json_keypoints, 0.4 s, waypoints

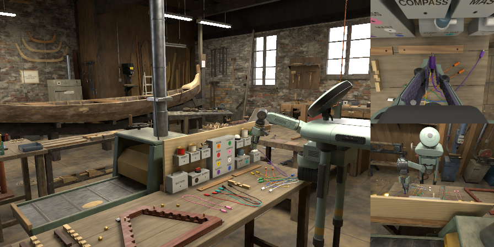R 703 -194 201, 24 -2 -97, -4 -100 1, 13. Base. Camera -392 1554 698, 71 -68 -16, -70 -72 -2
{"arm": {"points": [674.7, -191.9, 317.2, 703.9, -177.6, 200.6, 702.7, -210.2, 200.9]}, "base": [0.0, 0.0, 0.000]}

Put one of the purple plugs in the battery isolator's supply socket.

{"arm": {"points": [669.7, -79.7, 320.1, 698.7, -67.4, 203.5, 697.9, -95.0, 203.6]}, "base": [-0.2, -0.2, 0.000]}
